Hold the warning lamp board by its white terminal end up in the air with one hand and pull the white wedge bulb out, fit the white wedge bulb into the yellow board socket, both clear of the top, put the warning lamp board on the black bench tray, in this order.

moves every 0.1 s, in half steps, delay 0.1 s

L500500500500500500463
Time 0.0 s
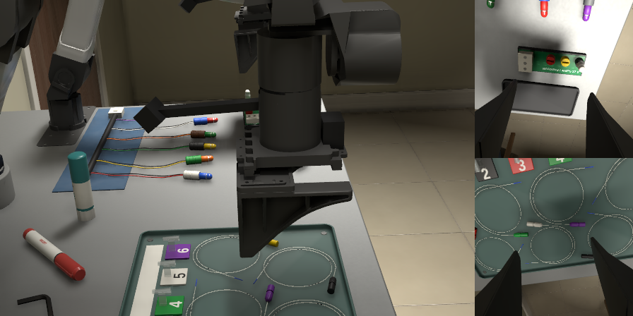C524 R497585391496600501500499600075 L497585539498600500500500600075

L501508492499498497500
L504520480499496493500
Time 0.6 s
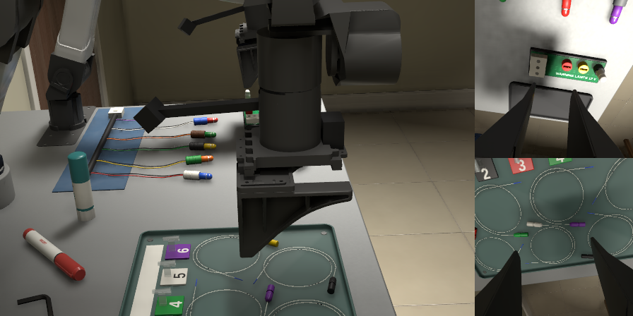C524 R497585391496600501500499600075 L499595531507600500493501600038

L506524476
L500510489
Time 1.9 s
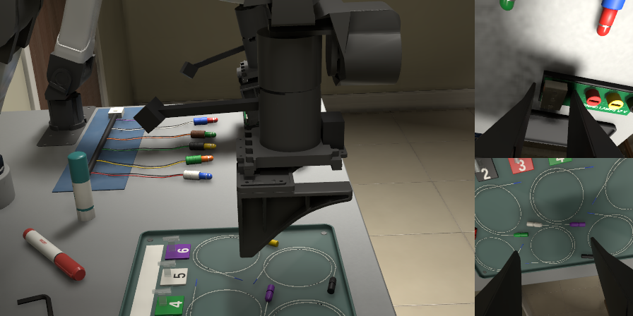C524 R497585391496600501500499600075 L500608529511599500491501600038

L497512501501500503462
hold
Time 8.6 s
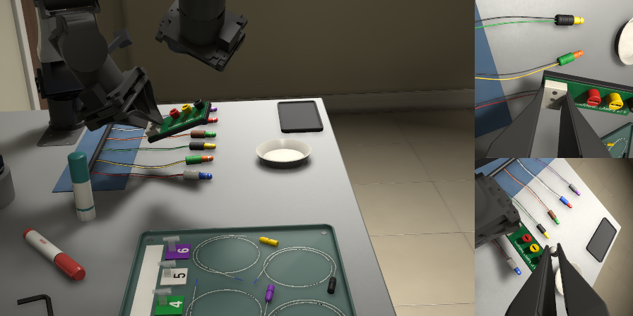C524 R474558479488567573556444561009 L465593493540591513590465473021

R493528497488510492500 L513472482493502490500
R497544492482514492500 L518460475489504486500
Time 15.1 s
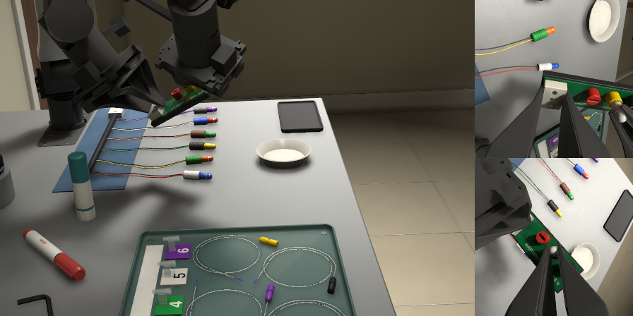C524 R476570478497578562559451564009 L468584486551586503584452474021

R487470505 L498512510
R494480504506498501500 L499504506504500502500
R501492503503500499517 L502498501501500498500
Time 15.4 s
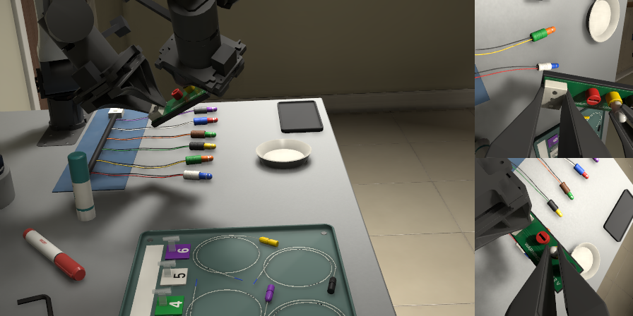C524 R476571478498578562559451564011 L468584486551586503584452474021

R502494501 L504496502
hold
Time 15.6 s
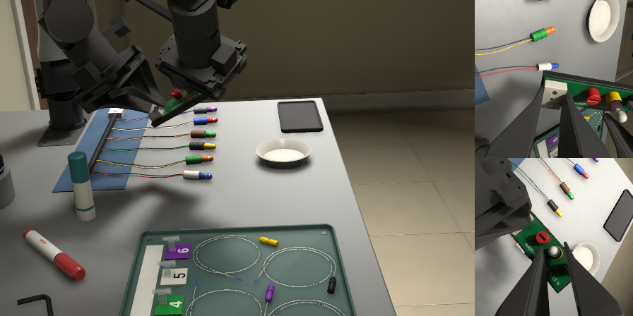C524 R476571478498578562559451564026 L468584487551586503584452474021

R499494502503500499500
R500492500
R501484492
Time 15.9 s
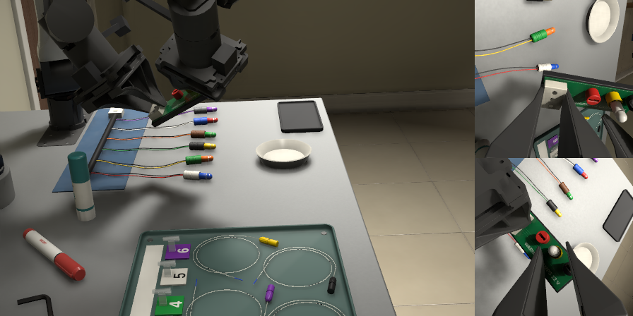C524 R476570478498578563559450564026 L468584487551586503584452474021

R497476481
R499478458498496499500
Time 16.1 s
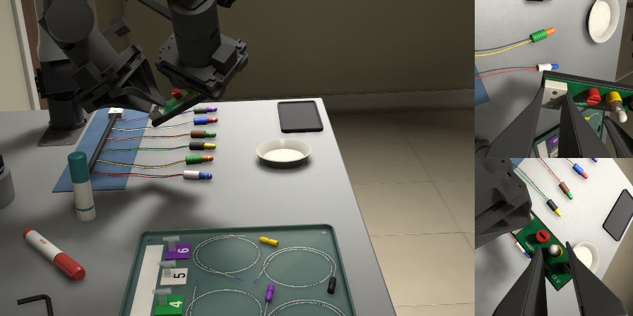C524 R476569476498578562559451564026 L468584486551586503584452474021

R503488434495492498500
R506518413489488495500
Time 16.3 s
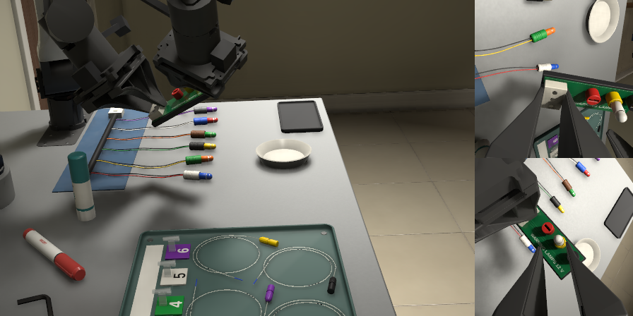C524 R476568470497580561557452566026 L468584487551586503584452474021

R506544402485484494500 L504496500
R506562398484482493500 L513498506496492498500
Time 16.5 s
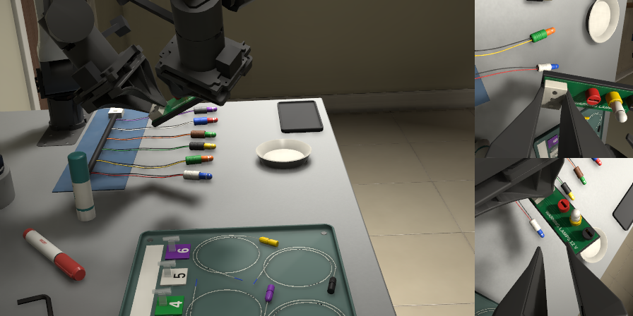C524 R477573461496582556553454571026 L468584487551586503584452474021

R508566394481480494500 L525498513494480499500
R512564389479478493500 L540502529488464501500
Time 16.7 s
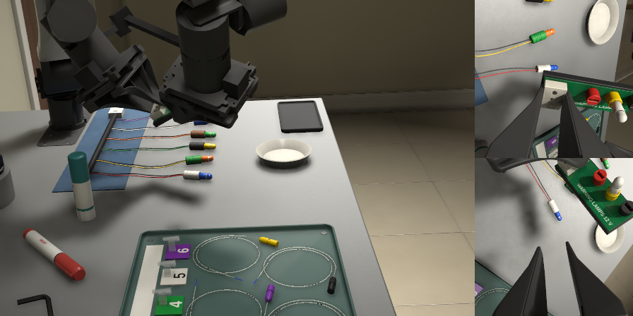C524 R478579451494586551547457577026 L470585488550586504585452479021

R516558389478478495500 L549504542485452504500
R518552396478480495500 L559508550482442507500
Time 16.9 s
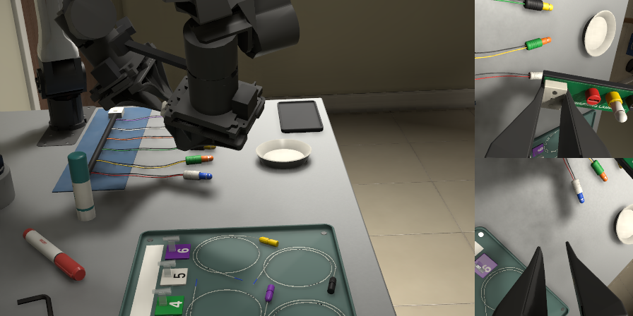C524 R481585438493590543538463585026 L476586493547588509588453499021

R513544412481484498500 L565508551480438506500
R508532433486488498500 L569510552477436507500
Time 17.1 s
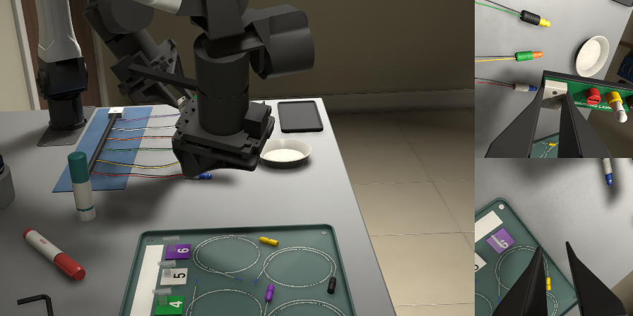C524 R482589431493593537534467588026 L482587497542590512587456521021

R504522456491492500500 L569510552477436507500
R502512477 L568512554477436507500
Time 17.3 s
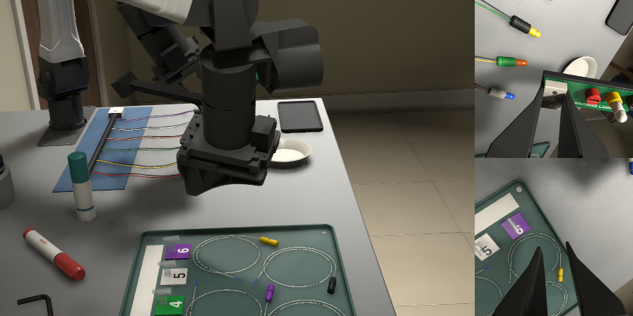C524 R482590428493593535532469590026 L486588501538592513584460537021

R499508488497498501500 L569512552477434507500
L568512554479434508500
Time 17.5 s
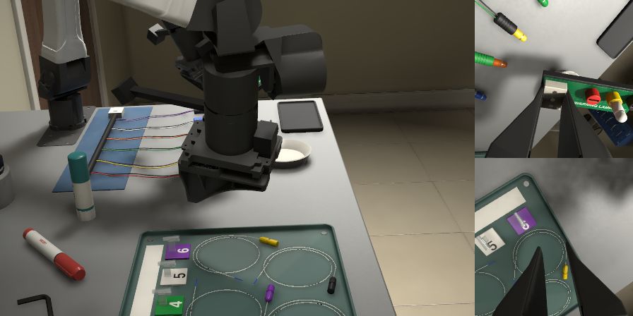C524 R483591427492594534531469590026 L492589506532594514575465557021

L570512553479434508500
R499502497 L568512554479436508500
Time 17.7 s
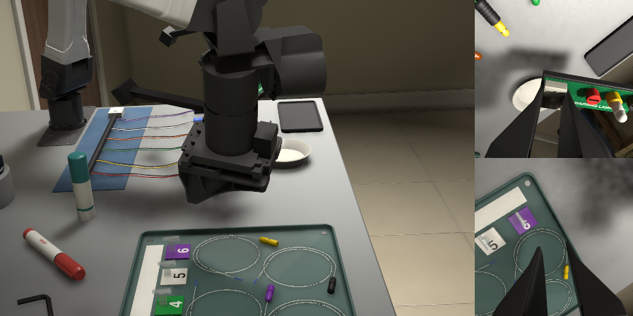C524 R482591427492594534531470590026 L499590510527595514561472574021

L566510553478436505500
L565514555478434505500
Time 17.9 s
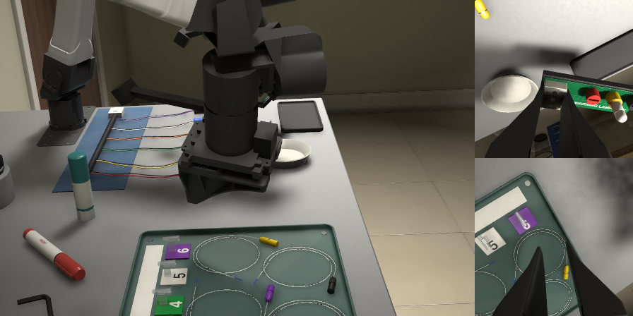C524 R482591427492594534531470590026 L505591515521597512545479587021

L568520554477436507500
L564530553479438508500
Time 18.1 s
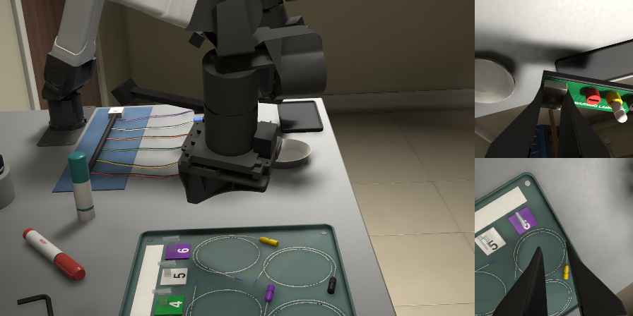C524 R482591427492594534531470590026 L513594521516598508520489597021

L558538548482444507500
L543534537487456505500
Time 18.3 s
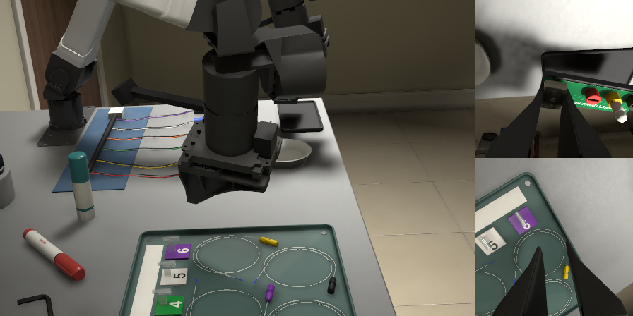C524 R482591427492594534531470590026 L518597525512599505503495600021

L531526525490472502500
L518514514495484502500
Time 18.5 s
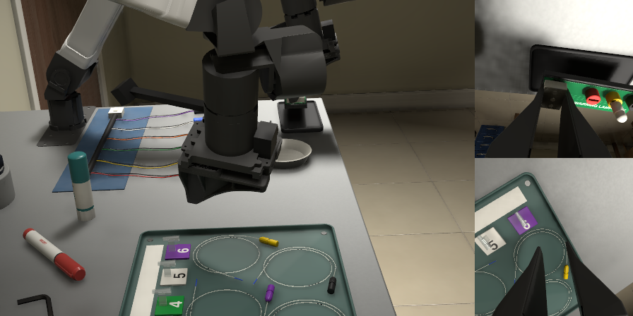C524 R482591427492594534531470590026 L519599527511599503496497600021

hold
hold
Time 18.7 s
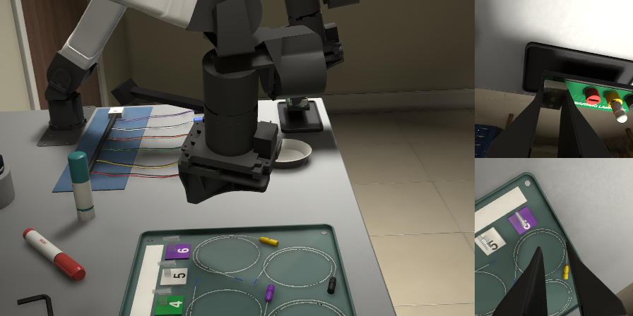C524 R482591427492594534531470590026 L520600527510599503493498600021

hold
L504510495499500497500
L505520489498502495500
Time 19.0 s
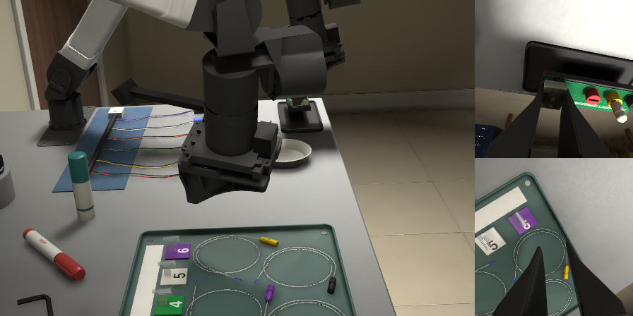C524 R482591427492594534531470590026 L520600527510599503494498600021

L502532490
L500532491
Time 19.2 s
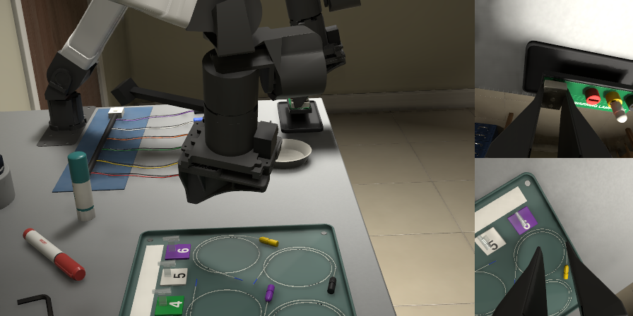C524 R482591427492594534531470590026 L521603526512599502494499600021

L501528494
L500524496500500500510
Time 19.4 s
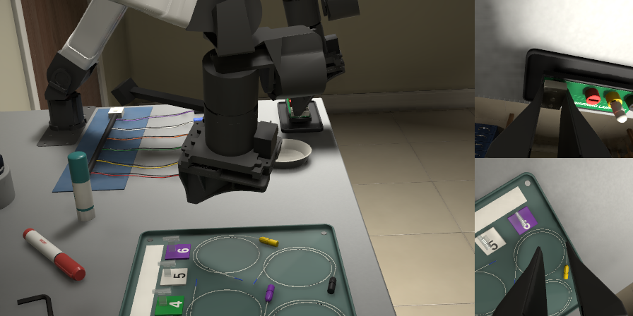C524 R482591427492594534531470590026 L521606526512599502494499600021

L500518496499500502506
hold
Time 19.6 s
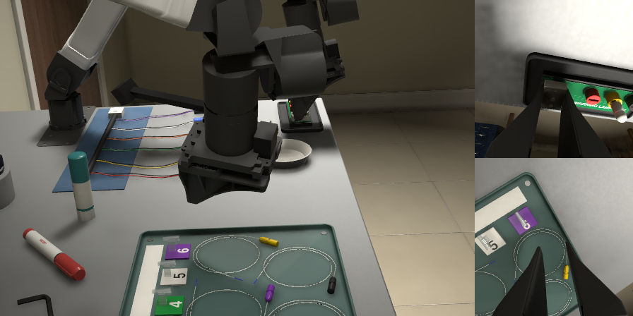C524 R482591427492594534531470590026 L521607526512599502494499600030

L499510497
hold
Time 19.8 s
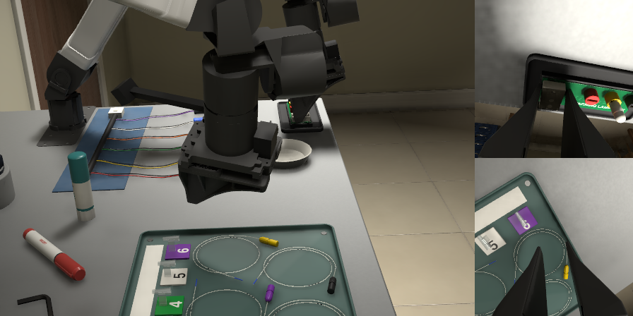C524 R482591427492594534531470590026 L521607526512599502494499600027

hold
L499488497500500500500
L501466498499500497523
L499444497500502500500
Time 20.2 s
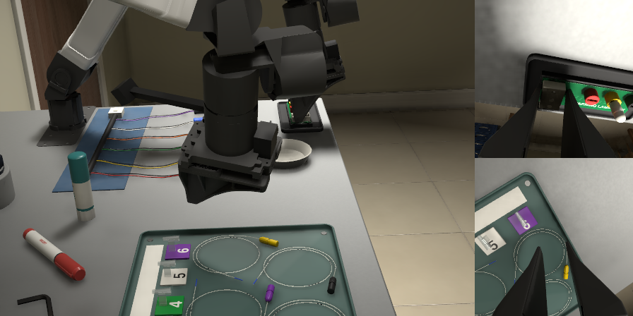C524 R482591427492594534531470590026 L521606526512599502494499600029

L501428494
L501416498
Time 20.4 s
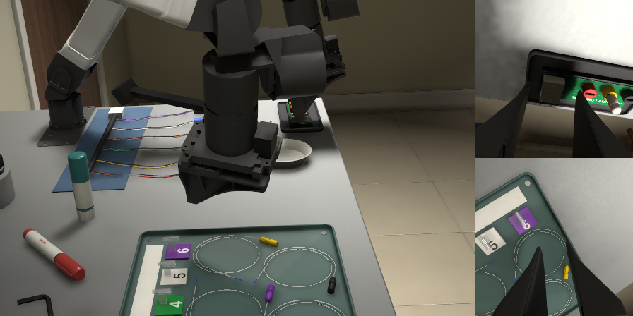C524 R482591427492594534531470590026 L520602526511599502495498600050

L501420498498502499500
L499434497
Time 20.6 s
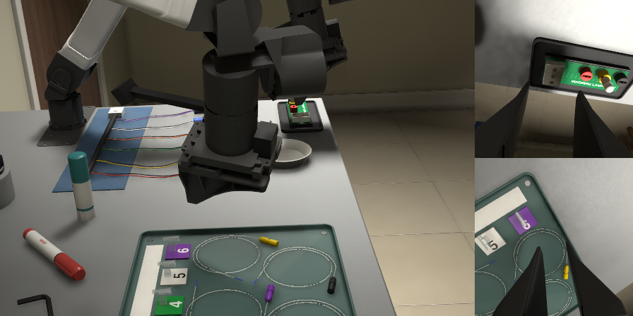C524 R482591427492594534531470590026 L521595526511599502495498600050

L502452495
L500476500
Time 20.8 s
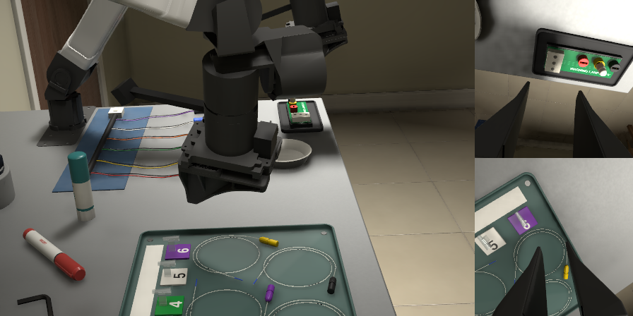C524 R482591427492594534531470590026 L521588526511599502495499600050

hold
hold
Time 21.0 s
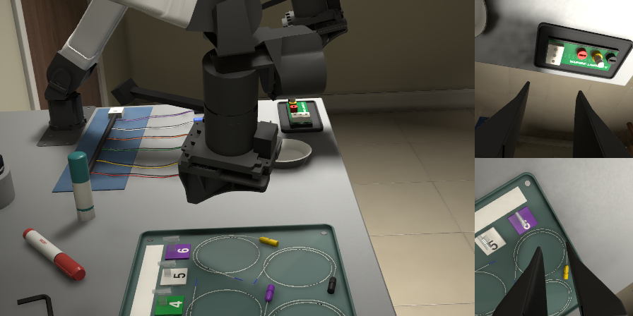C524 R482591427492594534531470590026 L521586526512599502495499600050

hold
L499504497
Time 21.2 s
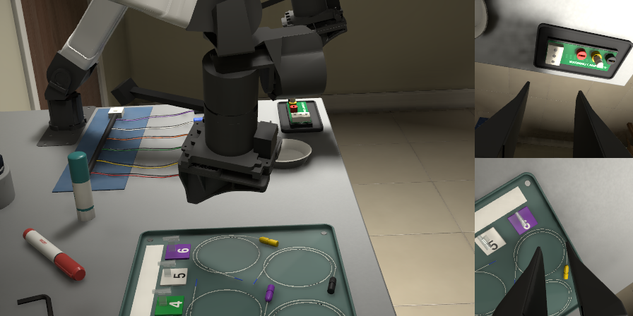C524 R482591427492594534531470590026 L521586526512599502495499600050

hold
hold
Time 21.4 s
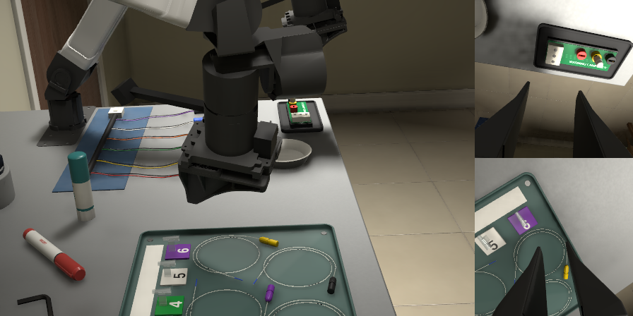C524 R482591427492594534531470590026 L521586525512599502495499600050

hold
hold
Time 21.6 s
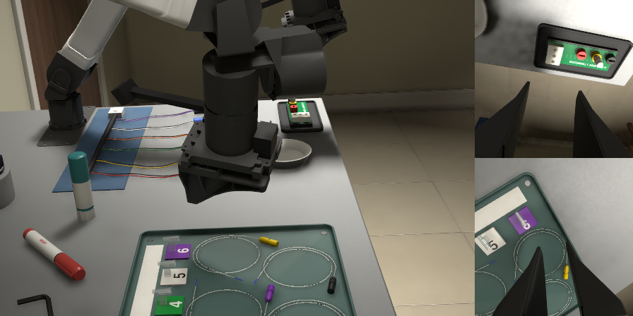C524 R482591427492594534531470590026 L521586526512599502495499600050

hold
hold
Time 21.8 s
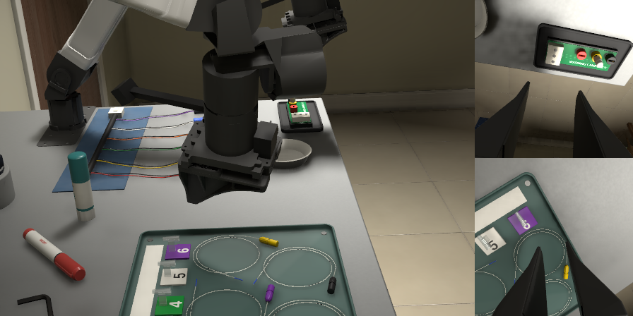C524 R482591427492594534531470590026 L521586526512599502495499600050

done
